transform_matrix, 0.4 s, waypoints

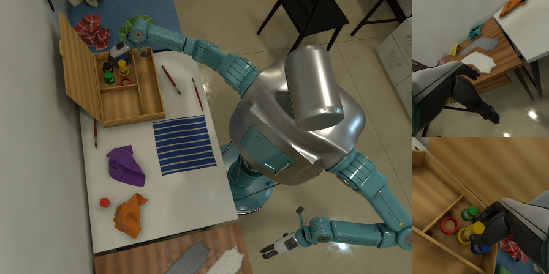R 201 -752 91, 0 1 -100, 82 -58 0, 29, tips 15 22 124, 21 66 126, 4 67 126. L 328 270 93, -1 -1 -100, -97 25 1, 96, tips 15 12 123, 21 -106 124, 4 -106 125. Base. Camera 631 -21 1275, -35 -16 -92, -67 73 12
right matrix: 0.576 0.818 -0.001 0.201 0.818 -0.576 0.005 -0.752 0.004 -0.004 -1.000 0.091; gripper: 0.029; thumb: 0.015 0.022 0.124; index: 0.021 0.066 0.126; middle: 0.004 0.067 0.126
left matrix: -0.253 -0.967 -0.010 0.328 -0.967 0.253 -0.009 0.270 0.011 0.007 -1.000 0.093; gripper: 0.096; thumb: 0.015 0.012 0.123; index: 0.021 -0.106 0.124; middle: 0.004 -0.106 0.125
base: 0.000 0.000 0.000

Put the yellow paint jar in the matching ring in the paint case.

right matrix: 0.576 0.817 -0.002 0.201 0.817 -0.576 -0.001 -0.755 -0.002 -0.002 -1.000 0.070; gripper: 0.015; thumb: 0.016 0.034 0.122; index: 0.021 0.060 0.124; middle: 0.004 0.061 0.124
left matrix: -0.249 -0.969 0.003 0.328 -0.969 0.249 -0.004 0.271 0.003 -0.004 -1.000 0.093
base: -0.001 0.001 0.000
